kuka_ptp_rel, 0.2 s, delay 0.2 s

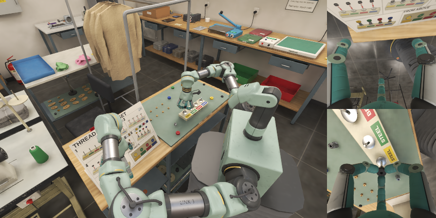R joints 115 72 -109 123 -117 109 99, 379 -365 891, 0 0 -100, -9 100 0, 17, tips 0 -16 132, 14 8 131, -15 8 132. L joints 114 37 -96 90 -113 121 -79, 516 213 1006, 0 0 -100, 0 -100 0, 142, tips 0 82 147, 71 -41 147, -71 -41 147. Torso joints 250. Base. Camera 181 517 1664, 29 -70 -66, -93 -36 -3

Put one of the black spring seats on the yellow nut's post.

R: PTP_REL {A1 -0.34, A2 0.02, A3 -0.03, A4 0.06, A5 -0.11, A6 -0.35, A7 0.21}
R: GRIP(2.1)
